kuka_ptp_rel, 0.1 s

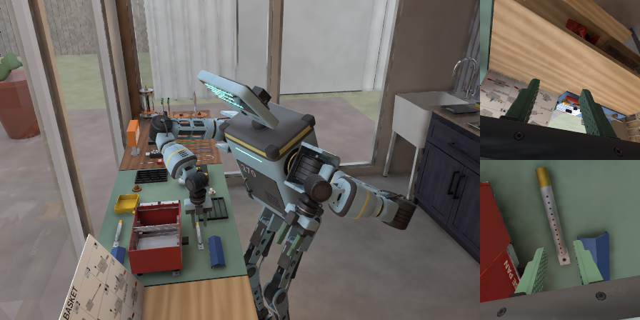R joints 126 21 -121 121 -92 61 -146, 361 -76 881, 0 0 -100, -90 44 1, 37. L joints 142 105 -95 136 -89 84 -159, 356 431 1088, 49 -9 -87, 19 98 0, 54. Torso joints 442. Base. Camera 1024 1065 1840, -55 -71 -45, -79 62 0

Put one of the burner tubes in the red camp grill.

R: PTP_REL {A1 -0.62, A2 -0.23, A3 -0.33, A4 -0.43, A5 -0.66, A6 -0.28, A7 0.11}
